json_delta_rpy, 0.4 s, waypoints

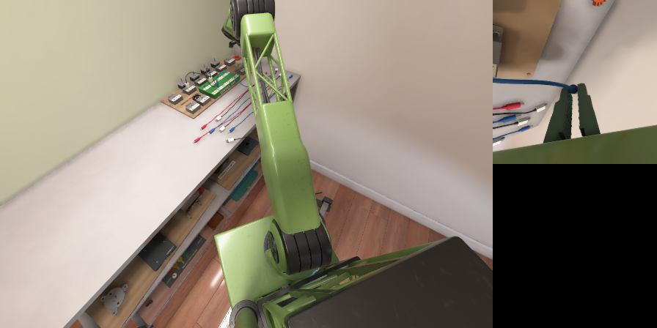R 1169 -282 91, 35 -61 -71, 89 -3 46, 11. Base. Head -20 55. Camera 7 171 632, 53 -19 -82, -34 -94 0

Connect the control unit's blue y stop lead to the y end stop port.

{"arm": {"position": {"x": 25.5, "y": 51.0, "z": 0.4}, "rotation": {"roll": 21.1, "pitch": -0.1, "yaw": -13.3}, "grip": 0.00}, "head": {"pan": 0.1, "tilt": 0.0}}
